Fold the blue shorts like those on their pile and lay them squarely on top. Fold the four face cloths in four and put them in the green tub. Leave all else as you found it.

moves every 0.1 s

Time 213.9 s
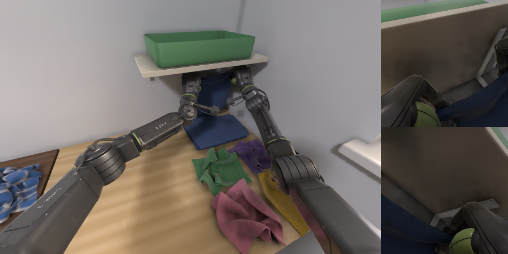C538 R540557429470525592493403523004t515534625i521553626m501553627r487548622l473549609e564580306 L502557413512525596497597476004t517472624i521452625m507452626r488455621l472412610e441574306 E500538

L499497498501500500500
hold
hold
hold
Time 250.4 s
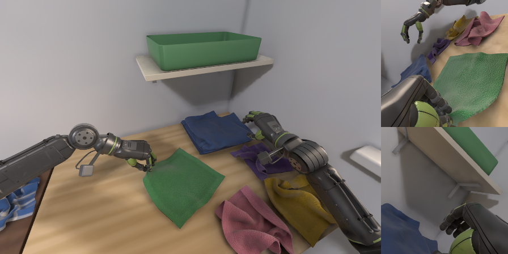C538 R551587362479571567478429567036t515521624i521572625m504573625r488573622l472575609e606607259 L456607330515598509404517477001t512464625i518447626m503448626r487453622l473451609e376573267 E500538

L485503502
L493501501
hold
L500499499
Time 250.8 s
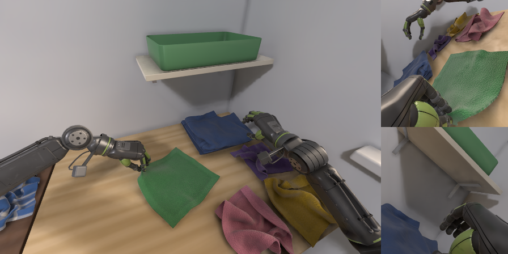C537 R551587362479571567478429567036t515521624i521572625m504573625r488573622l472575609e606607259 L452609330515598510404517476001t512464625i518447626m503448626r487453622l473451609e375573265 E500538

hold
hold
hold
L501499499500500499500
hold
L501499499
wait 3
L500499500
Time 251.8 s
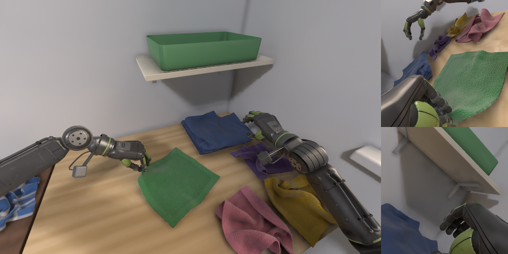C537 R551587362479571567478429567036t515521624i521572625m504573625r488573622l472575609e606607259 L452609330516598510405518476001t512464625i518447626m503448626r487453622l473451609e375573265 E500538

L501499501 B499500501
L502499503 B497500502
L503499504 B495501503
L505498506500501500500 B494501504
